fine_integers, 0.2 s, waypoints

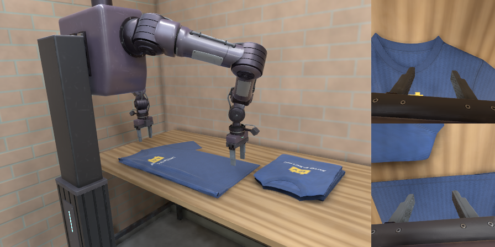R 450 -297 94, 4 0 -100, -100 -1 -4, 71. L 440 321 94, 4 0 -100, 100 1 4, 68. Base. Camera -470 -833 522, 72 65 -24, 66 -75 -5
44954,-29685,9419,-22177,21896,-475,7084,43952,32055,9410,21870,22136,454,6792,0,0,0

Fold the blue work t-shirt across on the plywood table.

47987,-29437,7948,-22245,22067,-224,7284,46755,32171,7942,22016,22262,249,6793,-14,12,-2
